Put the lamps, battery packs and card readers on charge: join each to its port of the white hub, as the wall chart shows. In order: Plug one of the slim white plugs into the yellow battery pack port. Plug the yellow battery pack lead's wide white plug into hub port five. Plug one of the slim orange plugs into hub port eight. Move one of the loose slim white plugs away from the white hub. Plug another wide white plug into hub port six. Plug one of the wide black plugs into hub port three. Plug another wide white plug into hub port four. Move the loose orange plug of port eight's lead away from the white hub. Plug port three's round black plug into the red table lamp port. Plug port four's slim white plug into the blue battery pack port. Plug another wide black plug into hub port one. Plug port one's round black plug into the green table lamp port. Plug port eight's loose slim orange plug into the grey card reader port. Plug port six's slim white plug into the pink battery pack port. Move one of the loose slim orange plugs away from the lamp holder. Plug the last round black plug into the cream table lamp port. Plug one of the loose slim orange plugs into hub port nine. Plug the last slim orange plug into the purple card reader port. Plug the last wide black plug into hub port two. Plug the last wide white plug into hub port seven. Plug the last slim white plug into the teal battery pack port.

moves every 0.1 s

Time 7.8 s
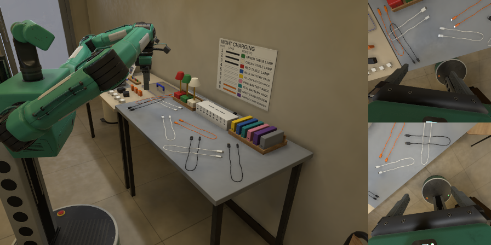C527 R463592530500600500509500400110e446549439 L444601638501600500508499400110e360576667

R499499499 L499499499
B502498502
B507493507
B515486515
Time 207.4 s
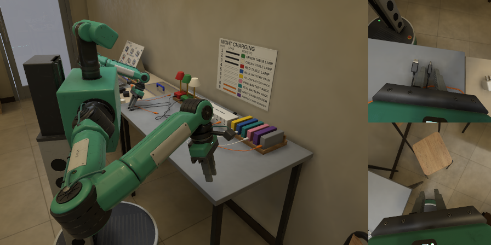C527 R524626415523597490459500409025e447602358 L416676663456586475450500587023e354595666

L499503500
hold
hold
L499501499
L499502499
hold
L499503500
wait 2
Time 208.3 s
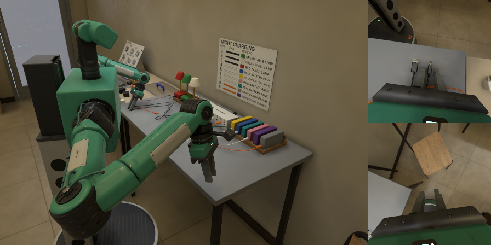C527 R524626414523597490459500409025e447602358 L416676663457586475450500587023e354595666

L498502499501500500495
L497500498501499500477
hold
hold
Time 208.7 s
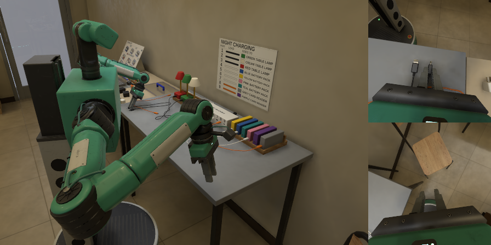C527 R524626415523597490459500409025e447602358 L416676662457587475449500586010e353594666

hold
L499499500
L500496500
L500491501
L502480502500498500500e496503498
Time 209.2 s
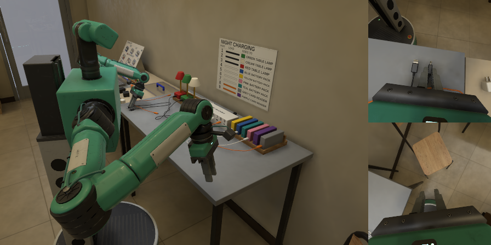C527 R524626415523597490459500409025e447602358 L416675663457587475449500586010e353594666

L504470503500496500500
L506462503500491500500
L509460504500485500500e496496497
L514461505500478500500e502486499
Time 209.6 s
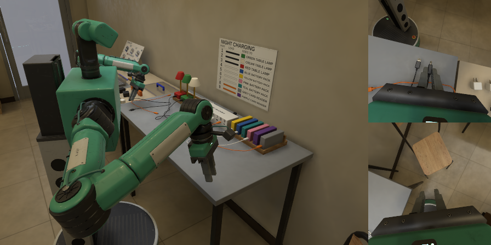C527 R524626415523597490459500409025e447601358 L419661664461587470439500579011e350594664

L518465505500472500500e505482500
L521469505500467500500
L523471505500465500500
L524472506500464500500
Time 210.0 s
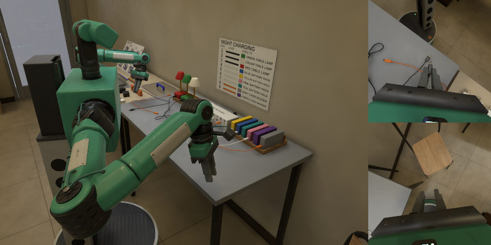C527 R524626415523597490459500409025e447602358 L428647666477587456410500545010e351589664

L525474506500464500500
L527477505500464499500
L529481504501464499500
L531486502501464500500
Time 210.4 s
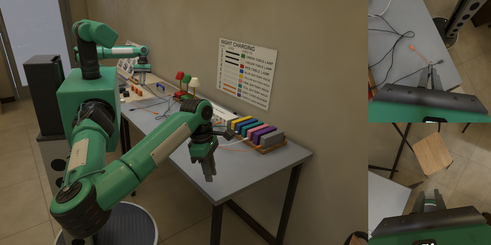C527 R524626415523597490459500409025e447602358 L439637668503587450400500494010e350588663

L533491500500464500500
L535494499500465499500e500501500
L536496499501464499500
L535497499501464499500
